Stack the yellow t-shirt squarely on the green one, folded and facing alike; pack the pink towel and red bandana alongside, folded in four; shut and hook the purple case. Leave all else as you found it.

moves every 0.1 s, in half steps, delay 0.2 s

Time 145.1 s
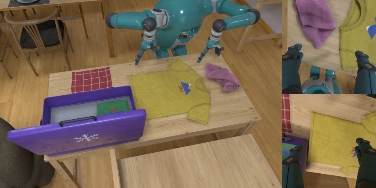C552 R514721490500600499588500547126t500425646i512574647m488574647e461689536 L613741517501600501412501453126t500575645i512426647m488426647e675692556

hold
B500499499
B500495496
B500489493
B500484490
B501479486
B501475483
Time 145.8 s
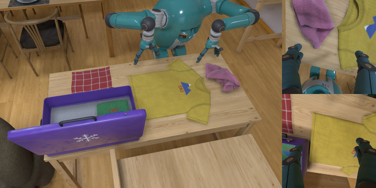C552 R511721489500600499589500546126t500425646i512574647m488574647e458689536 L610741516500600501411501454126t500575645i512426647m488426647e672692554

B500472480
B500469478
B500466477
B500464476
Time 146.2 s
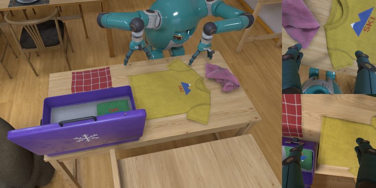C552 R496721487500600499591500542126t500425646i512574647m488574647e445689537 L596741509501600501409501458126t500575645i512426647m488426647e660692544

B500463475
B501463474
B501463474
B500465476
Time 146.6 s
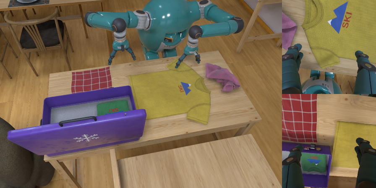C552 R472721486500600499594500535126t500425646i512574647m488574647e426689540 L574741500501600501406501465126t500575645i512426647m488426647e641692531

B500467477
B500470479
B500473481
B500477485
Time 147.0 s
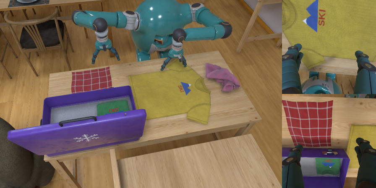C552 R449721487500600499596500528126t500425646i512574647m488574647e407689543 L552741494501600501404501472126t500575645i512426647m488426647e620692519

B501481488
B501487491
B500492494
hold
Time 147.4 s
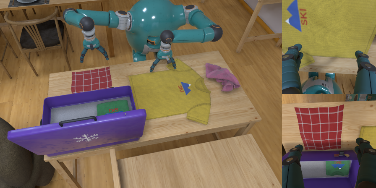C552 R434721488500600499597500524126t500425646i512574647m488574647e395689547 L537741490501600501403501477126t500575645i512426647m488426647e606692512

hold
hold
hold
hold
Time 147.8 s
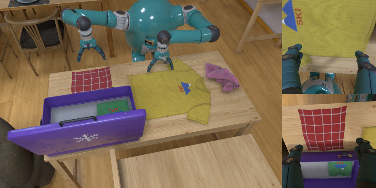C552 R431721489500600499597500523126t500425646i512574647m488574647e392689548 L534741489501600501403501478126t500575645i512426647m488426647e604692511

hold
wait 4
R500502500
R500504500501498498500
R500504500
